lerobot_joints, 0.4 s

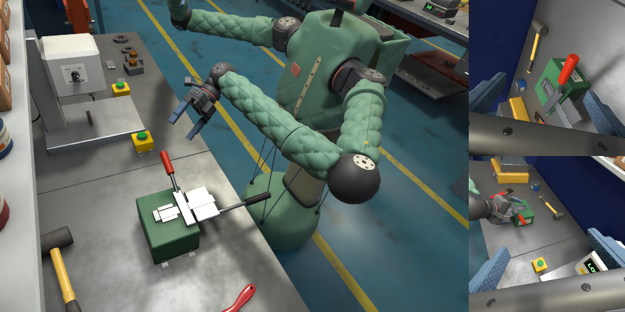R joints 77 52 -31 121 -88 76 -15, 669 -192 527, 53 70 -47, 83 -34 44, 110. L joints 96 43 -90 127 -140 103 7, 750 151 253, 78 30 -55, -53 -18 -83, 110. Torso joints 645. Camera 1016 829 851, -41 -59 -69, -87 48 11
{"right_j1.pos": 76.8, "right_j2.pos": 51.5, "right_j3.pos": -30.6, "right_j4.pos": 121.0, "right_j5.pos": -87.7, "right_j6.pos": 76.1, "right_j7.pos": -14.6, "right_grip.pos": 100, "left_j1.pos": 96.5, "left_j2.pos": 42.8, "left_j3.pos": -89.8, "left_j4.pos": 126.9, "left_j5.pos": -139.5, "left_j6.pos": 103.0, "left_j7.pos": 6.6, "left_grip.pos": 100, "t1.pos": 645.2}

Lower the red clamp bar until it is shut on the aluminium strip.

{"right_j1.pos": 76.8, "right_j2.pos": 51.5, "right_j3.pos": -30.7, "right_j4.pos": 120.9, "right_j5.pos": -87.8, "right_j6.pos": 76.1, "right_j7.pos": -14.6, "right_grip.pos": 100, "left_j1.pos": 97.4, "left_j2.pos": 42.8, "left_j3.pos": -90.4, "left_j4.pos": 126.8, "left_j5.pos": -138.7, "left_j6.pos": 102.7, "left_j7.pos": 6.9, "left_grip.pos": 100, "t1.pos": 645.8}
